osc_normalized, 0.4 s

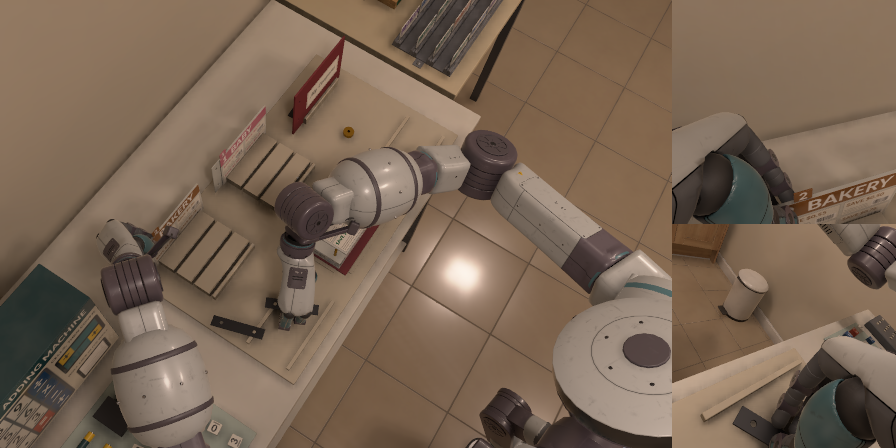R 663 142 31, 10 1 -100, -56 82 -5, 6, tips 22 46 152, 30 72 154, 6 73 154. L 942 257 112, -1 -45 -89, -99 -14 9, 0, tips 21 -48 153, 29 -68 154, 6 -69 155. Base. Camera 413 494 1386, 20 -37 -91, -76 -64 9

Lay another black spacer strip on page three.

[0.001, -0.002, 0.017, 0.000, 0.000, 0.000, 0.95, 0.000, 0.000, 0.000, 0.000, 0.000, 0.000, 0.000, 0.000, 0.000, -0.088, 0.018, 0.243, -0.037, 0.095, 0.027, 1.00, 0.000, 0.000, 0.000, 0.000, 0.000, 0.000, 0.000, 0.000, 0.000, 0.000, 0.000, 0.000]
